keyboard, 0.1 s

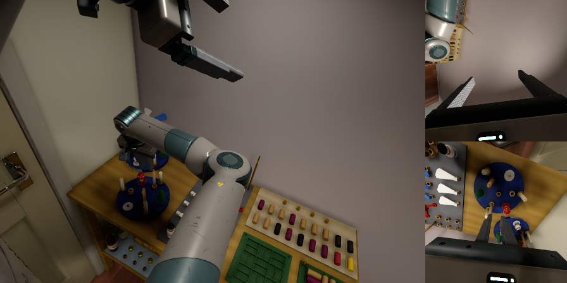R -174 648 610, 7 96 25, -95 -1 30, 25. L 38 107 416, 69 44 58, -24 -61 75, 128. Base. Camera 1610, 8 63 77, 99 -12 0

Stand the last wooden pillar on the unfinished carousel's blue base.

R> d23 r1 w4 e1
